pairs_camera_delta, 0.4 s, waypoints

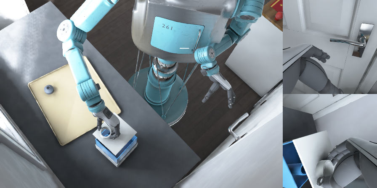R -141 156 1234, -23 69 69, 90 42 -13, 40, tips 15 15 124, 22 69 125, 4 70 125. L 335 38 1319, -17 91 38, -98 -19 1, 96, tips 15 12 123, 21 -106 124, 4 -106 125. Base. Camera 1460, 7 -40 -92

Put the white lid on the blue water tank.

R: position x=+5 y=+12 z=+18 rotation rx=-0.3 ry=+0.0 rz=-0.6 grip=-15 thumb thumb_x=+3 thumb_y=+35 thumb_z=-9 index index_x=-2 index_y=-22 index_z=-7 middle middle_x=+0 middle_y=-9 middle_z=-3 | L: position x=+0 y=+0 z=+0 | base forward=+0 left=+0 turn_left=+0.0
